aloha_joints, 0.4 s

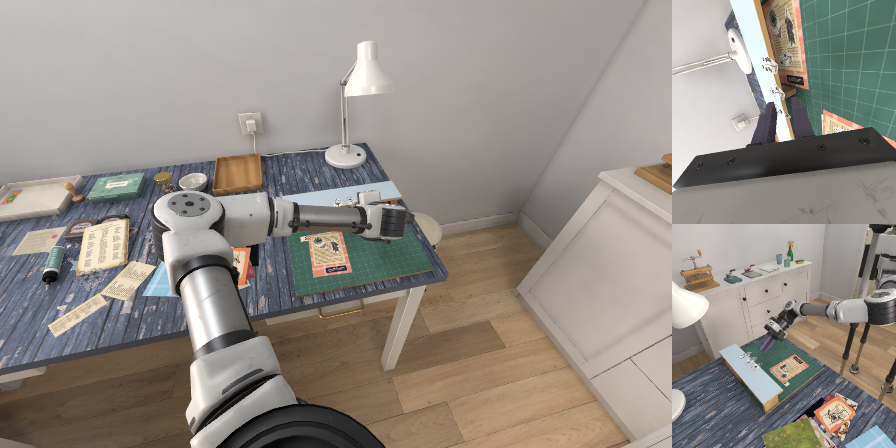R joints -20 95 107 111 -31 -77 -13, 803 -263 846, 82 -6 -57, -57 3 -82, 22. Torso joints 579. Camera 248 -24 1374, 69 -21 -70, -29 -96 0
[-0.354, 1.660, 1.864, 1.946, -0.545, -1.353, -0.229, 0.20, 0.579]

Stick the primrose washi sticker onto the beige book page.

[-0.315, 1.597, 1.975, 1.900, -0.238, -1.403, -0.355, 0.20, 0.579]
